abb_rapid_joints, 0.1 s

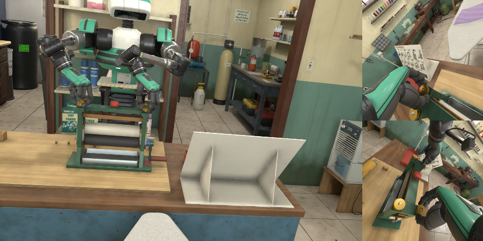R joints 80 27 -68 52 101 -75 -54, 610 -129 278, 1 -1 -100, 26 96 0, 23, tips 16 27 124, 23 66 126, 7 65 125, -10 40 66, -21 39 60. L joints 78 15 -68 67 33 -107 94, 608 122 279, 1 -1 -100, -57 -82 0, 23, tips 14 -27 124, 23 -65 125, 6 -65 125, -10 -40 66, -21 -39 59. Torso joints 426. Base. Camera 1789 88 630, -94 14 -31, 11 99 12
T_ROB_R: MoveAbsJ [80.4,27.1,-68.0,52.4,101.2,-75.2,-54.4], vmax, fine, tool0;
T_ROB_R: g_MoveTo 23.1;
T_ROB_R: Set_thumb [15.5,27.2,124.1];
T_ROB_R: Set_index [23.4,65.6,125.7];
T_ROB_R: Set_middle [6.6,64.9,124.9];
T_ROB_R: Set_ring [-9.8,39.8,65.9];
T_ROB_R: Set_little [-21.1,39.1,59.7];
T_ROB_L: MoveAbsJ [77.5,14.6,-68.4,66.8,33.4,-106.5,94.0], vmax, fine, tool0;
T_ROB_L: g_MoveTo 23.4;
T_ROB_L: Set_thumb [14.3,-26.8,124.4];
T_ROB_L: Set_index [23.2,-64.9,125.0];
T_ROB_L: Set_middle [6.0,-65.5,124.6];
T_ROB_L: Set_ring [-9.8,-40.0,65.8];
T_ROB_L: Set_little [-21.0,-39.3,59.3];
Set_torso [426.1];
Set_base [0.0,0.0,0.0];

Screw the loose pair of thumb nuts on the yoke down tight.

T_ROB_R: MoveAbsJ [79.7,31.6,-69.5,61.6,97.0,-68.9,-39.7], vmax, fine, tool0;
T_ROB_R: g_MoveTo 4.1;
T_ROB_R: Set_thumb [16.5,44.3,119.1];
T_ROB_R: Set_index [22.4,56.9,122.6];
T_ROB_R: Set_middle [6.0,58.2,121.8];
T_ROB_R: Set_ring [-9.9,40.2,63.5];
T_ROB_R: Set_little [-21.1,39.1,57.8];
T_ROB_L: MoveAbsJ [76.7,18.8,-68.7,72.7,34.7,-102.0,86.5], vmax, fine, tool0;
T_ROB_L: g_MoveTo 5.0;
T_ROB_L: Set_thumb [16.8,-43.4,118.8];
T_ROB_L: Set_index [22.2,-57.6,123.0];
T_ROB_L: Set_middle [6.0,-58.3,121.7];
T_ROB_L: Set_ring [-9.8,-40.0,62.8];
T_ROB_L: Set_little [-21.1,-39.3,57.5];
